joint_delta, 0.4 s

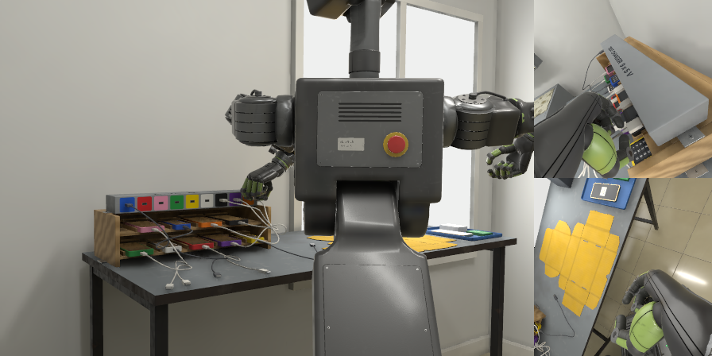R joints 117 79 -114 76 -52 77 -120, 471 -420 265, -3 91 -42, 55 -33 -77, 8, tips 17 30 107, 18 64 108, 6 44 74, -10 40 66, -21 39 59. L joints 99 13 -123 54 -87 109 -18, 565 264 150, 8 19 -98, 57 -81 -11, 3, tips 18 -34 106, 18 -60 107, 6 -43 74, -10 -40 66, -21 -39 60. Torso joints 417. Base. Camera -1056 143 303, 100 5 -5, 5 -100 1

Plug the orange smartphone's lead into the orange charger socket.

R499500500500501499499501t500500500i500500500m500500500r500500500l500500500 L531527469636458431685501t500500500i500500500m500500500r500500500l500500500 T501 B500500500
